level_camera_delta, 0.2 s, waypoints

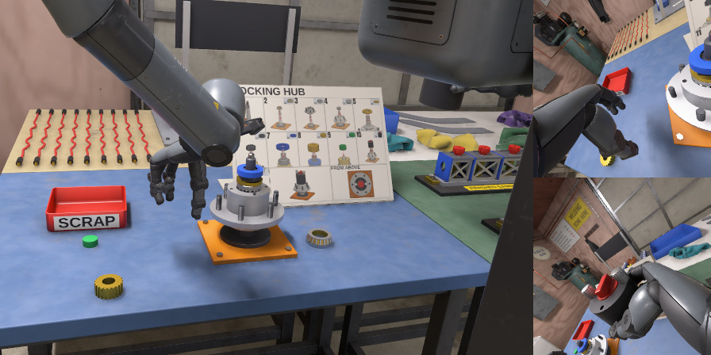R 378 159 1031, -95 26 -15, -16 0 99, 77, tips 10 1 123, 28 93 125, 6 95 125, -17 96 121. L -122 375 816, 0 100 0, 76 0 -65, 67, tips 17 -5 124, 27 -88 125, 6 -89 125, -13 -40 66. Base. Camera 505, 3 36 93, 100 -8 0

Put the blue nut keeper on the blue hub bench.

R500498499500500500485t508542495i498476500m500486499r501494501 L533475531500500500501t500501500i500500500m500500500r500500500 B500500500
